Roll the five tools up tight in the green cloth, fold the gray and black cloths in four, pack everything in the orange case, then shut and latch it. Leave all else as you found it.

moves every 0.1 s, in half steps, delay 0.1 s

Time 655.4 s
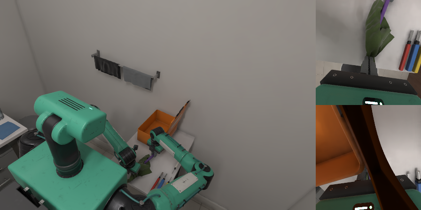C538 R517762451499600500577501436012e568692375 L486751411513597519588497453002e413690465

R499498499500500500500 L499496499500500500500
L500490497499500501500
L497494494
hold
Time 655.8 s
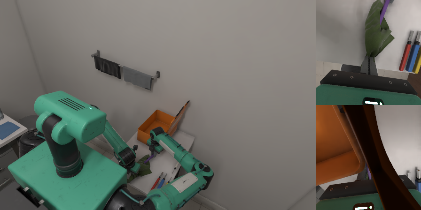C538 R517762450498600499577501436012e568692375 L486751412513597519589497454002e413690465

hold
hold
L494498492497502503500
L493498487
L491498486496500502500
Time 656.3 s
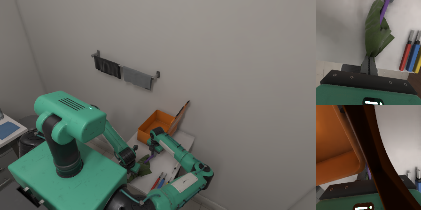C538 R517762450498600499577501436012e568692375 L486752411513597518588497453002e413690465

L488498486
L488500486
L488500486
L487500485497502503500
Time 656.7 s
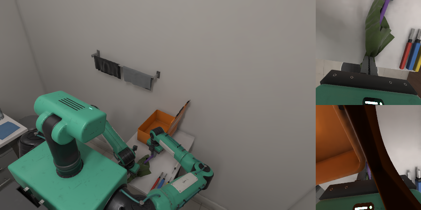C538 R516762450498600498577501436012e568692375 L485752410513598518588497454002e413691465

L487500485
L487500482
L487498482
L487498482
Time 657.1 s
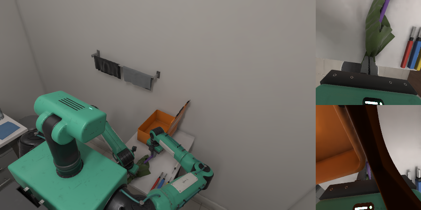C538 R516762450498600498577501436012e568692375 L484752409513598518588497453002e413691465

L485498483
L485500483
L490500487
L491500489
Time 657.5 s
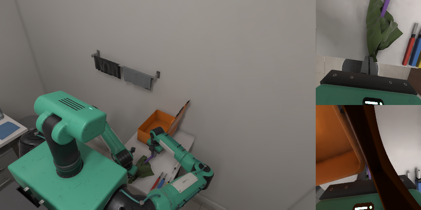C538 R517762450498600499577501436012e568692375 L482752407512598517588497453002e413692465

L490498487
L490498487
L491500486
L491500486497500503500
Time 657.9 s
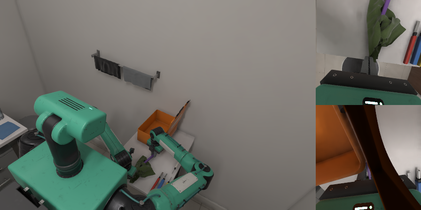C538 R517762450498600499577501436012e568692375 L480752406512598517588497453002e413692464

L490500487
L488500486
L488498486
L488498486
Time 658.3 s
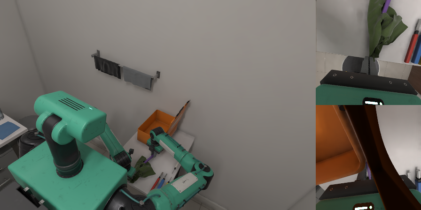C538 R516762450498600498577501437012e568692375 L479753404512598517588498453002e413693464

L488500483496502502500
L488500483
L487500485
L487500485
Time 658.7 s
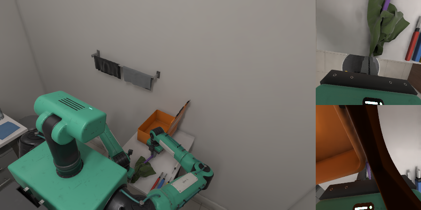C538 R516762450498600498577501437012e568692375 L478753403512598516588497453002e413693464

L485500483
L487498485
L488498486
R499498499500500500500 L501498499499500501500
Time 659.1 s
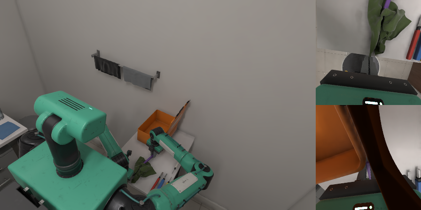C538 R516762450498600498577501437012e568692375 L477753402512598517588497453002e412694464

L501498499
hold
hold
hold
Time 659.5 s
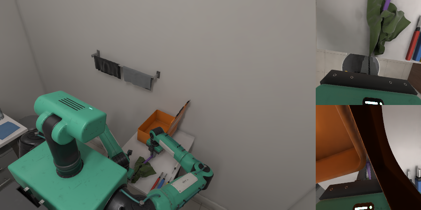C538 R515762449497600497578501437012e568692375 L478753403512598517588497453002e413694464

hold
hold
hold
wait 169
L496498493497502503490
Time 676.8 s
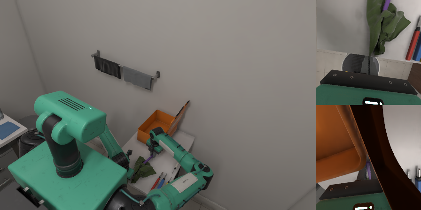C538 R515762449497600497578501437012e568692375 L478753403512598517588497453002e413694464

hold
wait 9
L493498493
L491498489
L488500486
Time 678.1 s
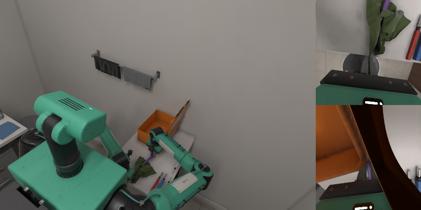C538 R515762449497600497578501437012e568692375 L478753402512598516588497452002e413693464

L487500485
L485500483
L487500482
L487500482
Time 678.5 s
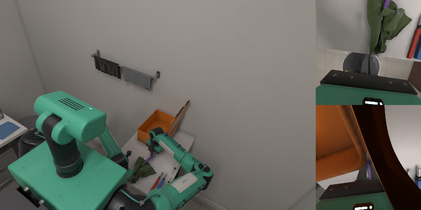C538 R515762449497600497578501437012e568692375 L477753401512598517588497452002e413694464

L485500481
L484500479
L483500478
L481500476
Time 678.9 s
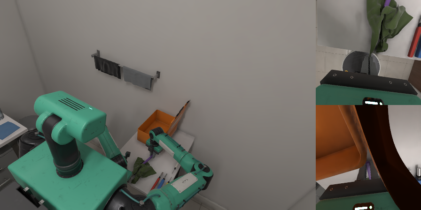C538 R515762448496600496578501437012e568693375 L476753400513598518588497453002e413695463

R499498499500500500500 L500498500500500500500
L503496503499500501500
hold
hold
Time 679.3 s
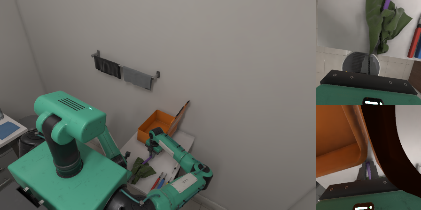C538 R514762448495600495578501438012e568693375 L476753400513597518588497453002e413695463

hold
hold
hold
hold
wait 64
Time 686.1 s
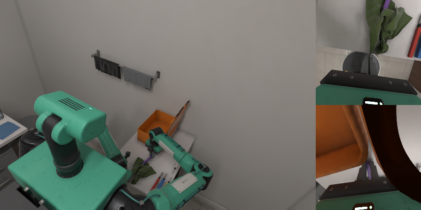C538 R514762448495600495578501438012e568693375 L476753400513598518588497453002e413695463

hold
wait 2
L499498501494500503500
L500498511493500504500
L502500518
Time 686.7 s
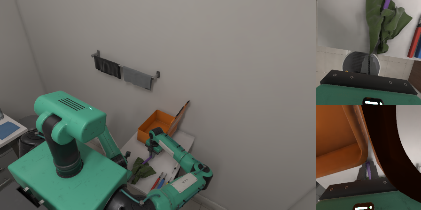C538 R514762448495600495578501438012e568693375 L476753401512598517588497453002e413694464

L502500521
L489498529
L478498537
L473500540
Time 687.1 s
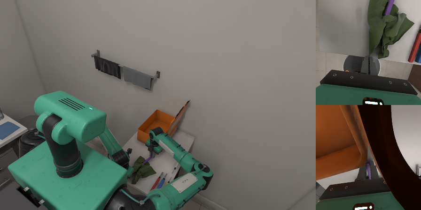C538 R514762448496600496578501437012e568693375 L476753406511598515588498453002e408692466

L474500542
L474500542500498500500
L475500543
L484500548
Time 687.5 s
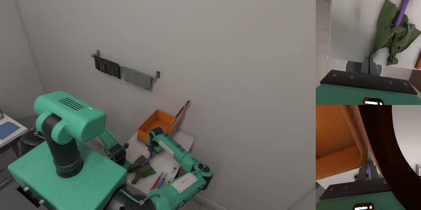C538 R514762448496600496578501437012e568693375 L470754416511598515588497453002e396689468

L491502553
L494504555
L497504555
L497504555
